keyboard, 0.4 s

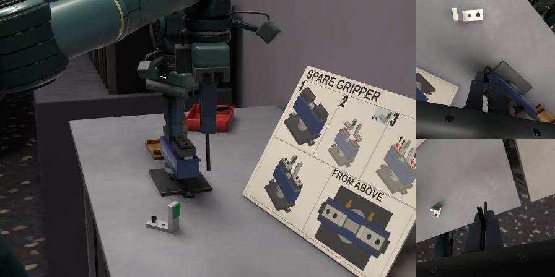R 0 269 879, 1 100 0, 12 0 -99, 5. L -65 376 1193, 0 100 0, -70 0 71, 9. Base. Camera 541, 0 31 95, 100 0 0

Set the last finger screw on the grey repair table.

R> x5 L> a11 f51 s64 e47 x9
